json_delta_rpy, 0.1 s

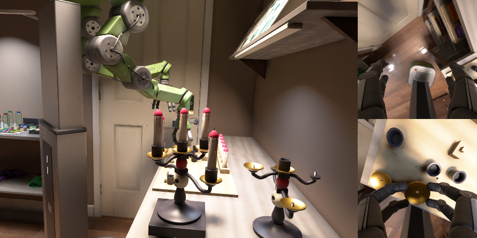R 414 -158 865, 0 0 -100, -27 -96 0, 33, tips 19 -25 130, 18 25 130, -18 24 131, -18 -25 130. L 546 181 1011, 0 0 -100, 17 -99 0, 126, tips 18 74 147, 18 -74 147, -18 -74 147, -18 74 147. Base. Camera -405 -1074 1217, 64 75 -17, 76 -65 4

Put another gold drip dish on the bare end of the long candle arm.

{"right": {"position": {"x": 8.4, "y": -17.6, "z": 9.7}, "rotation": {"roll": -0.1, "pitch": 0.1, "yaw": -0.5}, "grip": 0.25}}
